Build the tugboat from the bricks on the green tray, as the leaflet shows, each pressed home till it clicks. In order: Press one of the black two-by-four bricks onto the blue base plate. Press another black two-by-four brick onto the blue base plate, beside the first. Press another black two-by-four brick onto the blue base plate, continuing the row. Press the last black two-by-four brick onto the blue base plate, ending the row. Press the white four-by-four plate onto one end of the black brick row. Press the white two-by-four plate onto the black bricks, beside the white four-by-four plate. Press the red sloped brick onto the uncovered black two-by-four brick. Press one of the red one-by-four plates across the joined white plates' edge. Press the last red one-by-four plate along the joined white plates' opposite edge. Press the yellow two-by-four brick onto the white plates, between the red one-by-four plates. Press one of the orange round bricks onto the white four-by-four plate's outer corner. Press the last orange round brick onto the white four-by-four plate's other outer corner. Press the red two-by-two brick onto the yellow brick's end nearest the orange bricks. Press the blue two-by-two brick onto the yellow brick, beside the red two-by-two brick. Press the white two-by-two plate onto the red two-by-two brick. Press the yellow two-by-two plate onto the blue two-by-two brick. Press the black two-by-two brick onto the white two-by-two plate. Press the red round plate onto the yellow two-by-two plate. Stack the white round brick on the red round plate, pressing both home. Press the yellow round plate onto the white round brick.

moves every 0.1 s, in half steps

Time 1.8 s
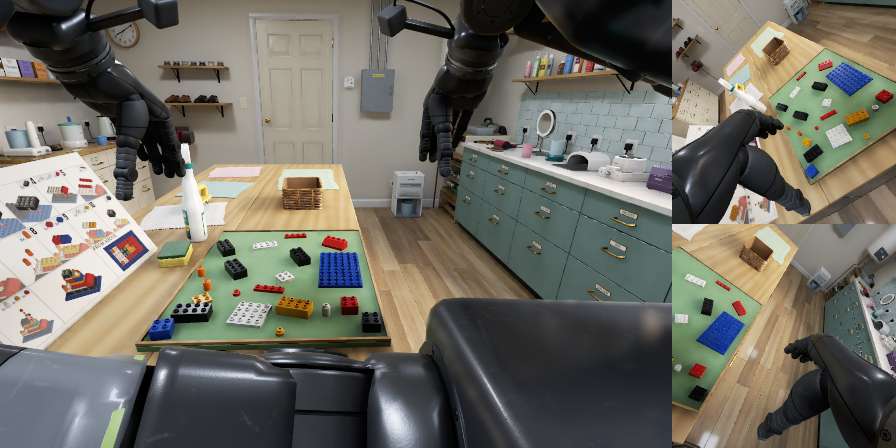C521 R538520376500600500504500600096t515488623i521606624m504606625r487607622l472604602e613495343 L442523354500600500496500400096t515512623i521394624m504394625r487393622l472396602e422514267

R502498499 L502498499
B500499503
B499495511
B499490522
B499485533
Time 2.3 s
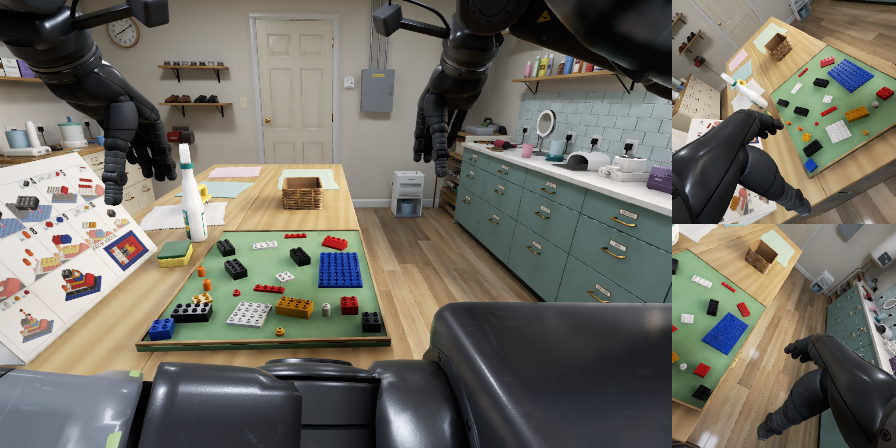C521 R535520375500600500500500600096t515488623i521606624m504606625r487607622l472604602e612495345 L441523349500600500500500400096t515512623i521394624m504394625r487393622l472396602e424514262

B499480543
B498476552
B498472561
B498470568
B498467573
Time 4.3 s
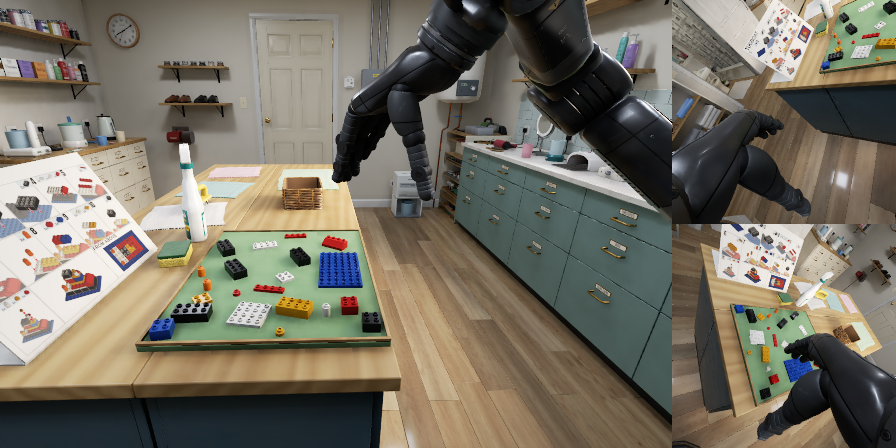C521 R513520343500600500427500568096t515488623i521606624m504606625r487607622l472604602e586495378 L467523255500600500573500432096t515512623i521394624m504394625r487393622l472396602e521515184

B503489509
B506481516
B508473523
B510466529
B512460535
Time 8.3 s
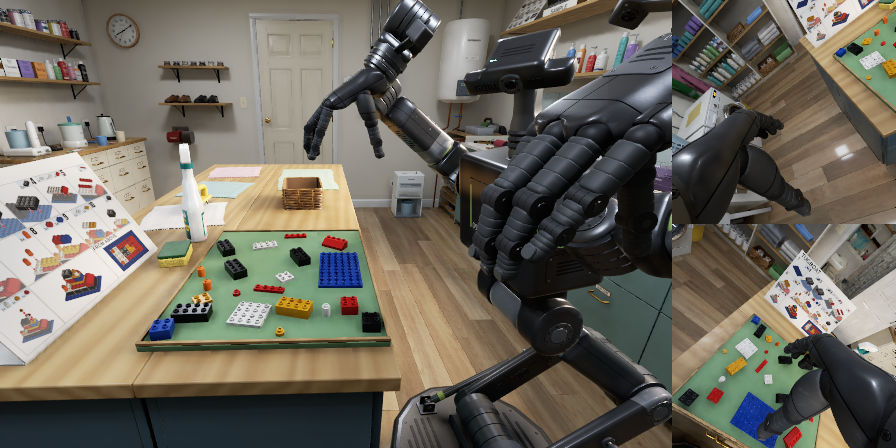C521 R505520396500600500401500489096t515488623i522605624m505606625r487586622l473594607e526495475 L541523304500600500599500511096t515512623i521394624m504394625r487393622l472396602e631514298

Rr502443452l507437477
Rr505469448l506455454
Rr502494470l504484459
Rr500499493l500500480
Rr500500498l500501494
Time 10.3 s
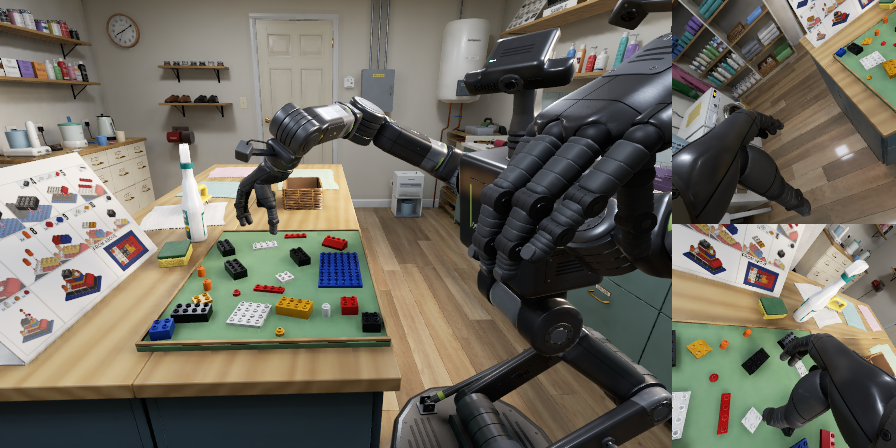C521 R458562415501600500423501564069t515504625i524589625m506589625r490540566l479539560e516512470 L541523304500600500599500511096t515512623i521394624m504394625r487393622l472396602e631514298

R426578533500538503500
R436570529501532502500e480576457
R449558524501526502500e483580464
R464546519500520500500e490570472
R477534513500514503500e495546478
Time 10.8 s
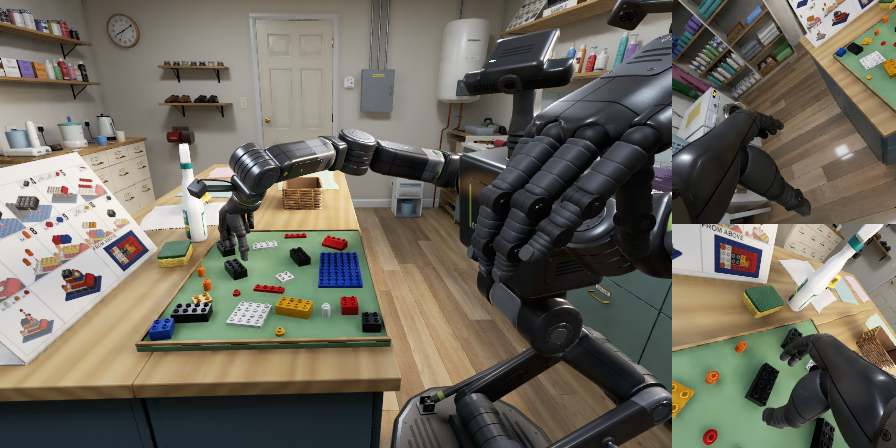C521 R444578420501600500440500580070t515504625i524589625m506589625r490540566l479539560e512529461 L541523304500600500599500511096t515512623i521394624m504394625r487393622l472396602e631515298

R488520510e497524487
Re499510493
R500500503500500500500
hold
hold
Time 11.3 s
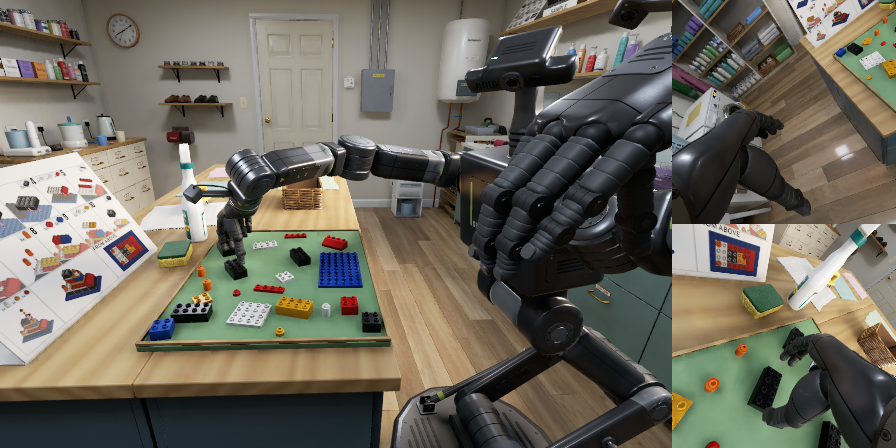C521 R443580421500600500442500581070t515504625i524589625m506589625r490540566l479539560e512533459 L541523304500600500599500511096t515512623i521394624m504394625r487393622l472396602e631514298

hold
hold
hold
R504496505
hold
R503496503
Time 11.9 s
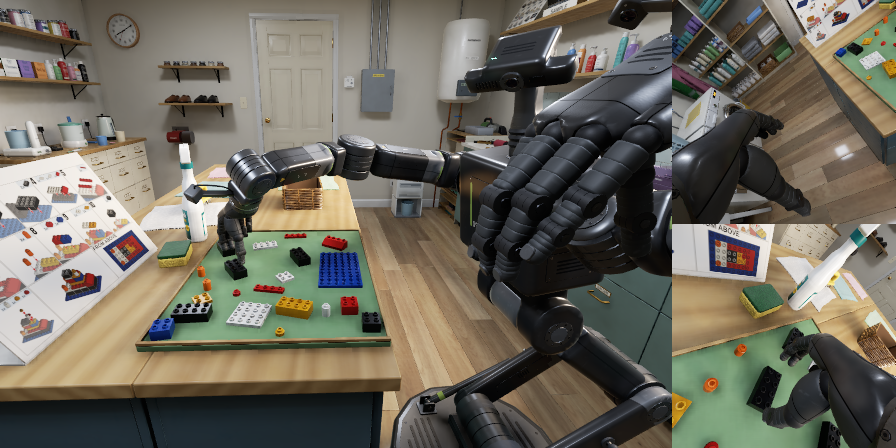C521 R443580421500600500442500581070t515504625i524589625m506589625r490540566l479539560e512532460 L541523304500600500599500511096t515512623i521394624m504394625r487393622l472396602e631514298

hold
hold
R503512497
R503526497
R503536497
R501530502
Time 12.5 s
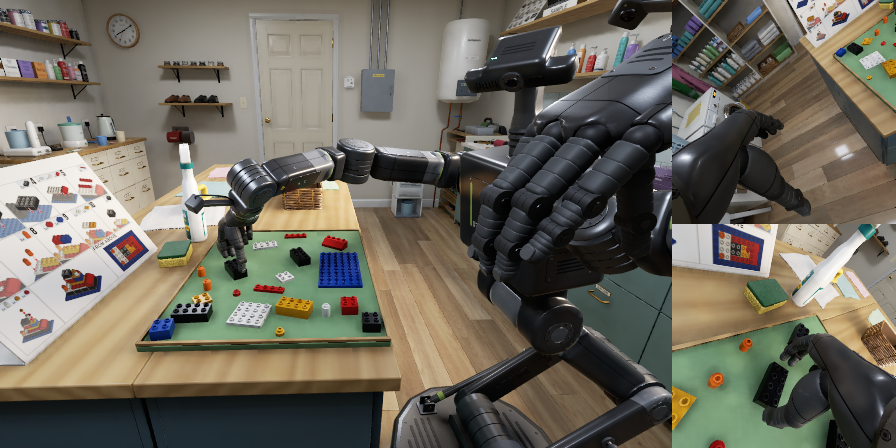C521 R443585420500600500442500581070t515504625i524589625m506589625r490540566l479539560e511535459 L541523304500600500599500511096t515512623i521394624m504394625r487393622l472396602e631514298

R501524502e496524501
R503516503e495524504
R503508503
hold
hold
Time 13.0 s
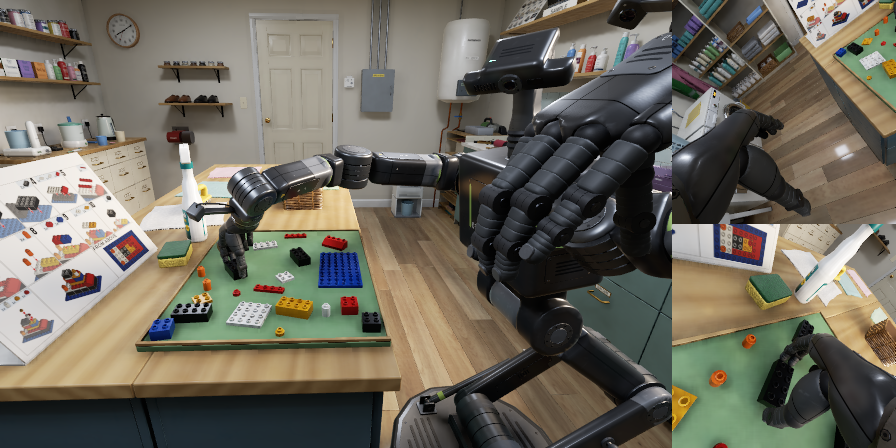C521 R443588421500600500442500581070t515504625i524589625m506589625r490540566l479539560e511538460 L541523304500600500599500511096t515512623i521394624m504394625r487393622l472396602e631514298

hold
hold
Rt500504500i500494500m500495500
R501500502
Rt500504500i500494500m500495500
Rt500504500i500495500m500495500
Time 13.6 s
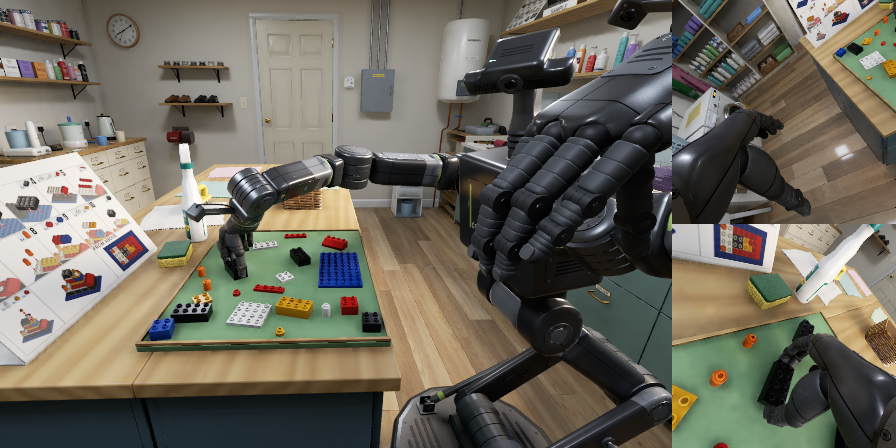C521 R443588421500600500442500581061t515507625i524583625m506584625r490540566l479539560e511539460 L541523304500600500599500511096t515512623i521394624m504394625r487393622l472396602e631514298

Rt500499500i500500501m500499500
Rt500511499i500495500m500495499r500500499l500500499
Rt501524497i499489499m500490498r500500497l501500497
Rt502533495i499484498m500485497
Ri499484498r500500497l501501497
Rt502533494i499481497m500483496r500500497l501500497
Rr500500497l500500498
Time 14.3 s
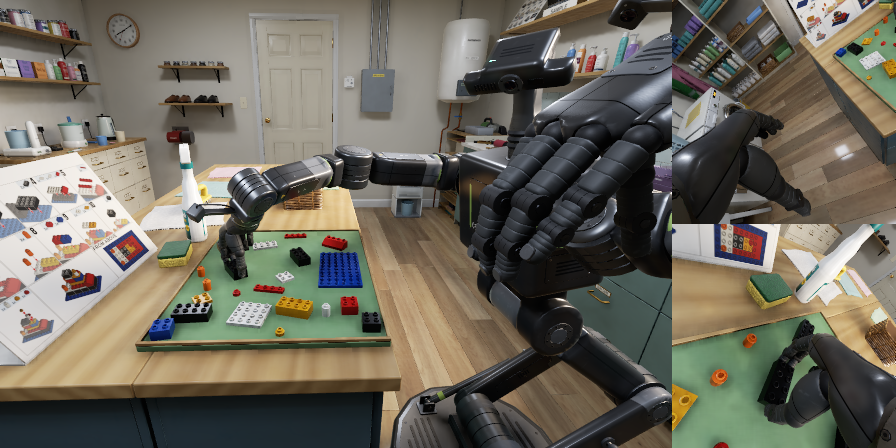C521 R443588420500600500442500581058t515510625i524582625m506583625r490540562l479539556e511539460 L541523304500600500599500511096t515512623i521394624m504394625r487393622l472396602e631514298

Rr500500497l500500498
hold
Rt503534493r500501497l500501498
hold
R504496502
R507488502500498500500r499501498l500501498
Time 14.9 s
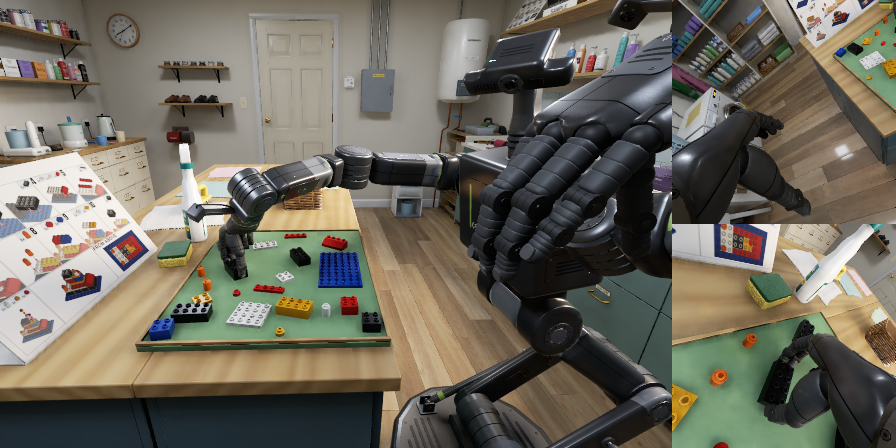C521 R443588420500600500442500581057t515510625i524582625m507582625r490541558l479540553e511539460 L541523304500600500599500511096t515512623i521394624m504394625r487393622l472396602e631514298

R516478500500494500500
R533472499498486501500
R553472495498478501500r500502499l500501499
R577474493499466498500
R595478489499458498500
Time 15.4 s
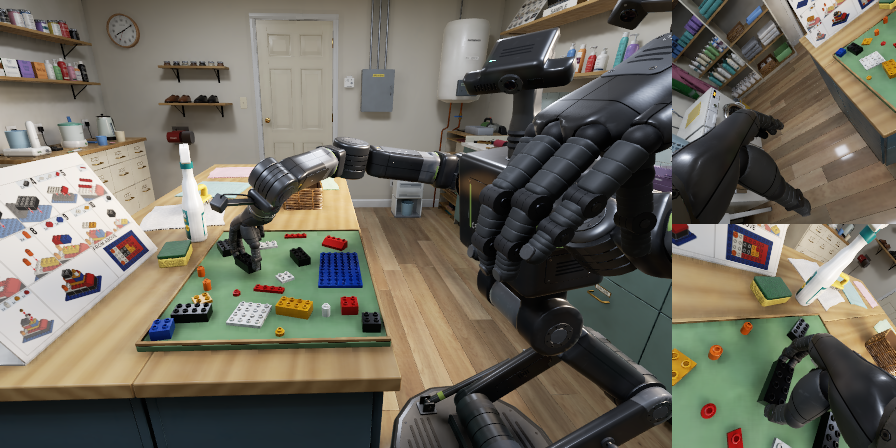C521 R453583419500600500430500572057t515510625i524582625m507582625r490543556l478542551e509534471 L541523304500600500599500511096t515512623i521394624m504394625r487393622l472396602e631514298

R611482486500450500500
R619488484500446500500
R624490483500444497500e509468552
R624496483500444497500t504533493e512464542
R615500485500448497500
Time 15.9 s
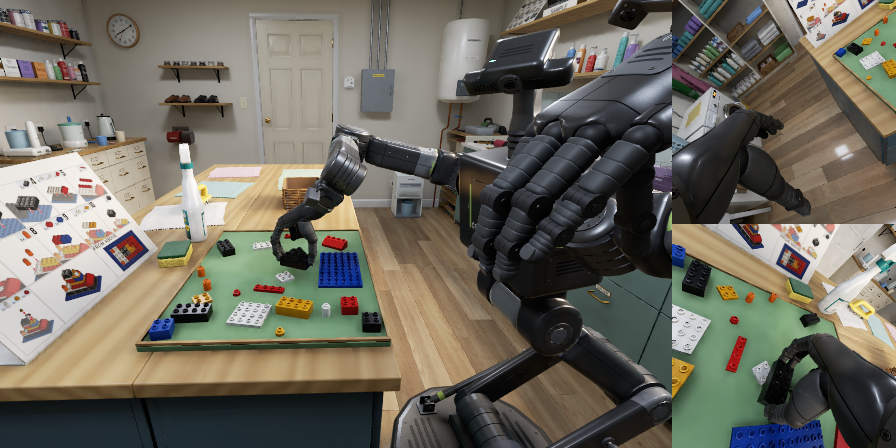C521 R481580416499600500406499534057t515510624i524582625m507582625r490543556l478542551e511527486 L541523304500600500599500511096t515512623i521394624m504394625r487393622l472396602e631515298

R606504487500452497500
R585506490500462497500
R569508492500470497500
R547508495499478498500
R530508496499486498500
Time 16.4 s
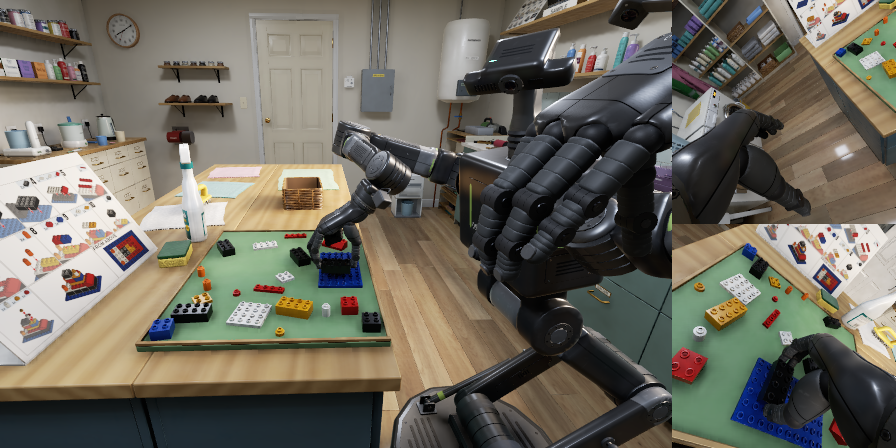C521 R502582413500600500400500503057t517509624i524582625m507582625r490543556l478542551e511526490 L541523304500600500599500511096t515512623i521394624m504394625r487393622l472396602e631515298

R514504499500494500500
R506502501
hold
hold
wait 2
R498500501
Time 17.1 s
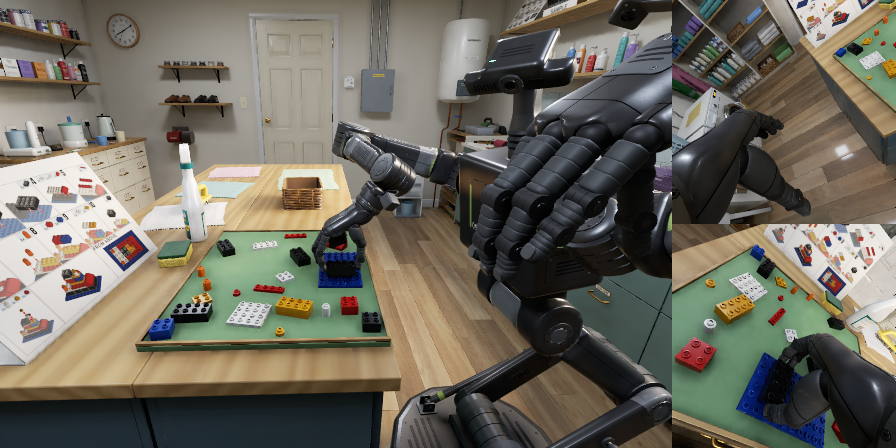C521 R503583413500600500400500501057t517509624i524582625m507582625r490543556l478542551e511526490 L541523304500600500599500511096t515512623i521394624m504394625r487393622l472396602e631515298

hold
hold
hold
R500504503500498500500
R500508503500496500500
R499512506500496500500
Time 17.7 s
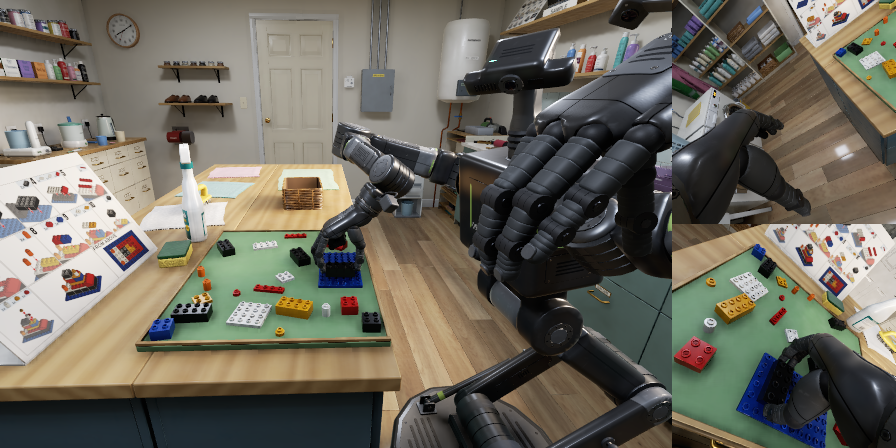C521 R503584413500600500400500500057t517509624i524582625m507582625r490543556l478542551e511527490 L541523304500600500599500511096t515512623i521394624m504394625r487393622l472396602e631515298

R499510506
R504506505t501533494m499484497
R507502502
R503500500
R497500500
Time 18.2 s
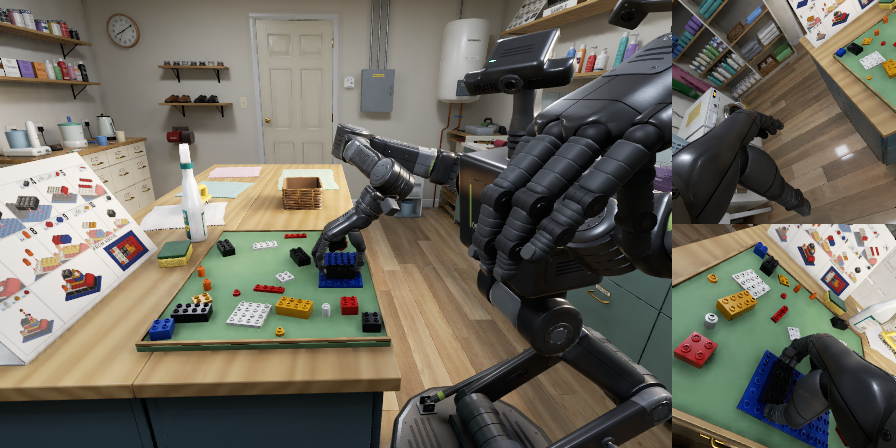C521 R503586413500600500400500499057t516509624i524582625m506582625r490543556l478542551e511528491 L541523304500600500599500511096t515512623i521394624m504394625r487393622l472396602e631515298

R499502498
R503502497
R502502499
R496500498
R498500501
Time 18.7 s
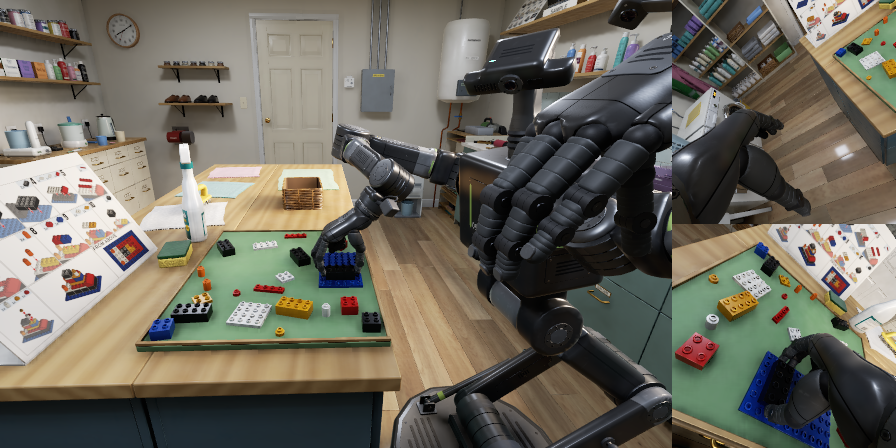C521 R503586413500600500400500499057t515509624i524581625m506582625r490543556l478542551e511528490 L541523304500600500599500511096t515512623i521394624m504394625r487393622l472396602e631515298

R501502504
R502506506
R501510504
hold
hold
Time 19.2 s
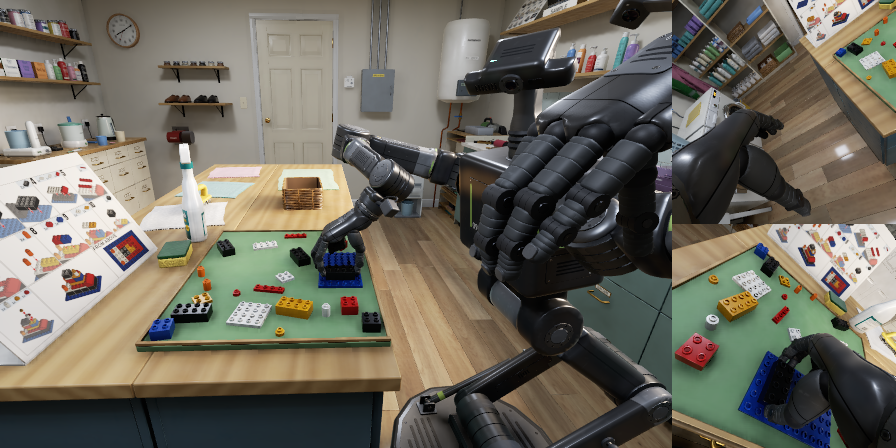C521 R503586413500600500400500499057t515509624i524582625m506582625r490543556l478542551e511528490 L541523304500600500599500511096t515512623i521394624m504394625r487393622l472396602e631515298

Rt503534494i498483498
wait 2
R501506504t502517499i499491500m500492499
R501500504t500499500i501500500m500499500
R503494503i500501500m500501500
R503486503t500499500i500501500m500501500
R503474503t500499500i500502500m500502500
R504468502t500498500i500503500m500503500
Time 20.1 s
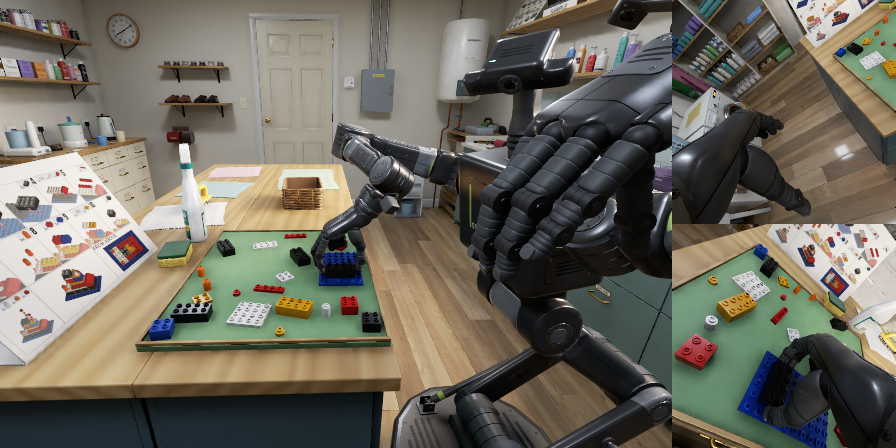C521 R503584413500600500400500499063t515506624i524584626m506584625r490543556l478542551e511527491 L541523304500600500599500511096t515512623i521394624m504394625r487393622l472396602e631515298

R523474502500500497500t500495500i500506500m500506500r500499504l500498503
R541484502499500496500t500497500i500504500m500504500r500499503l500499503
R552494504501500494500t500499500r500498506l501498506
R551502502501500494500t500501500i499500500r500499504l501499503
R535510502
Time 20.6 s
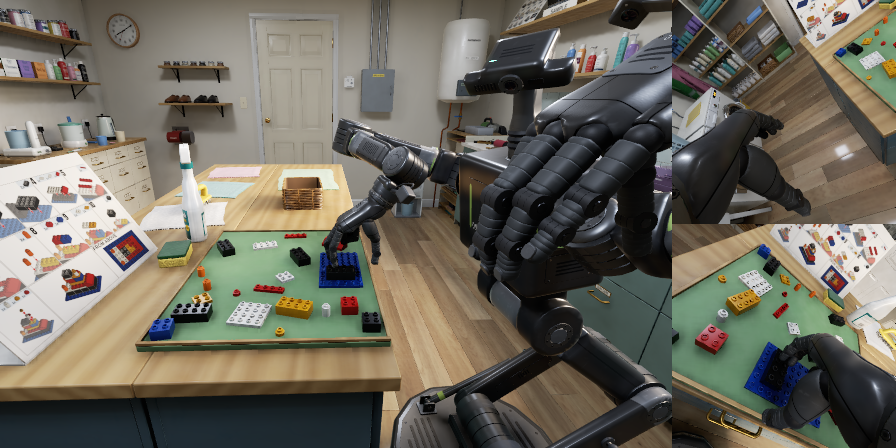C521 R512581413503600500400503499071t515503624i524589626m507589625r490541562l478540556e512524489 L541523304500600500599500511096t515512623i521394624m504394625r487393622l472396602e631515298

R515514503r500500502l500500502
R503518503497500500500t500501500r500500502
R501522504496500498500r500500502
R499526508492500496500i500498500r500500502l500500502
R500530513489500493500
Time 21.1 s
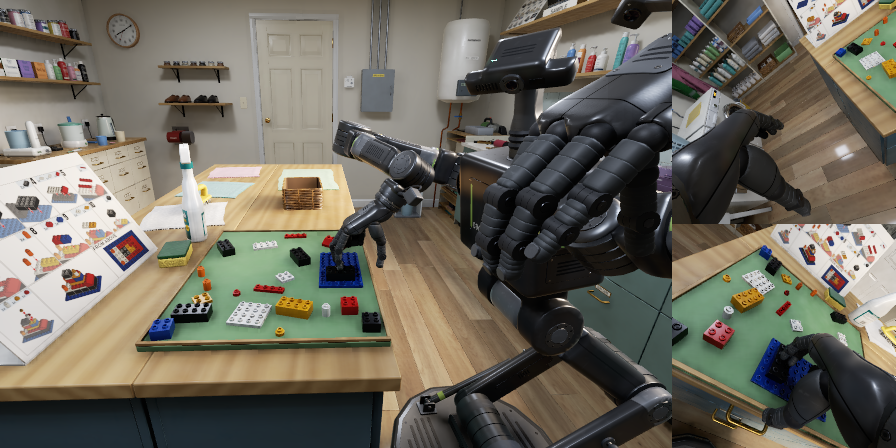C521 R514582413501600496400501498071t515504624i524590625m507589625r490541564l478540558e511526490 L542523304500600500599500511096t515512623i521394624m504394625r487393622l472396602e631515298

R500534516486500493500r500500502l501500501
R500538513488500492500i499498501
R501536504504500489500m499501501
R501534494524500488500
R500534487539500488500
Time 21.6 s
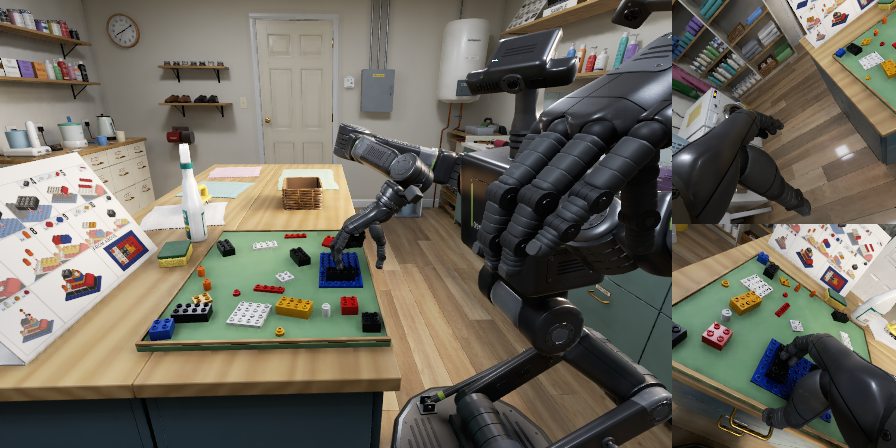C521 R514583414498600492400498498070t515504624i524590625m506589625r490541566l479540559e511527492 L542522305500600500599500511096t515512623i521394624m504394625r487393622l472396602e631515298

R500536487541500487500i499497502
R500536497516500484500m500501500
R500536510492498484500
R500530516486498486500m501501500
hold
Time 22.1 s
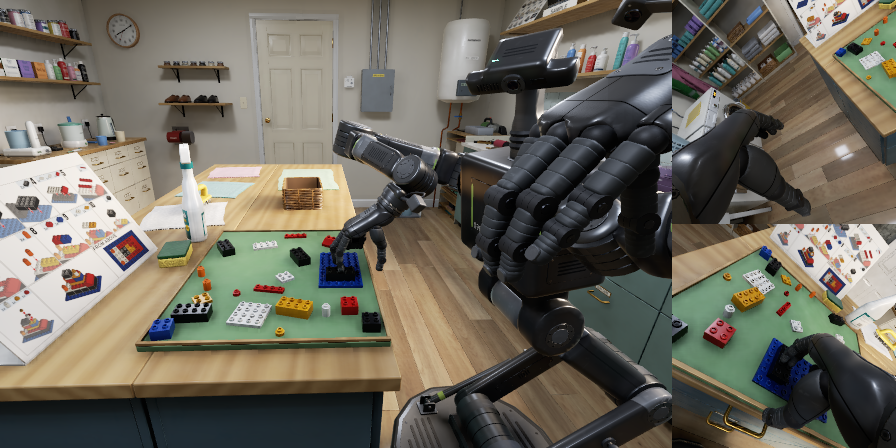C521 R514584413498600499400498498068t515504624i522587626m507588625r490541566l479540559e511526487 L542523305500600500599500511096t515512623i521394624m504394625r487393622l472396602e631514298

Ri502501501
Ri502501500
Rm499502501
R499526506
R499514506
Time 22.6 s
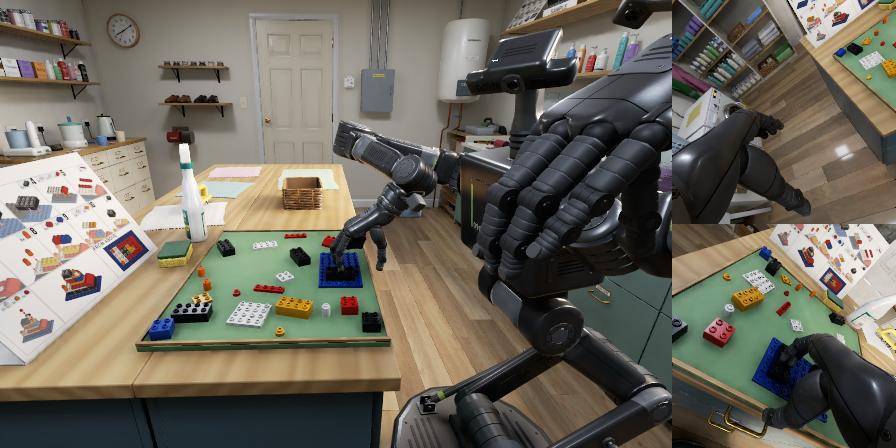C521 R514584413498600499400498498069t515504624i523588625m507589624r490541566l479540559e511526487 L542523304500600500599500511096t515512623i521394624m504394625r487393622l472396602e631515298

R499502506i503501501m499502502
R499492506
R495484507501502492500m498501501
R488480507501504494500
R475476513500508497500i499500499m500499499
